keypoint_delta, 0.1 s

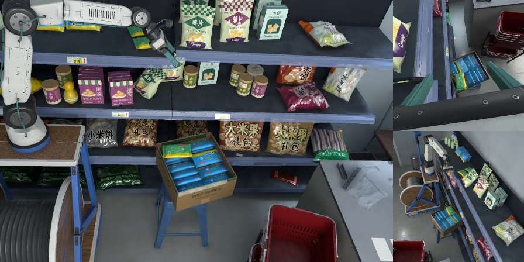R -23 842 1321, 66 75 1, 14 -11 -98, 110. Camera 1656, 7 70 71, 100 -9 0

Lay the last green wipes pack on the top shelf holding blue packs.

R518546484503498502498499493
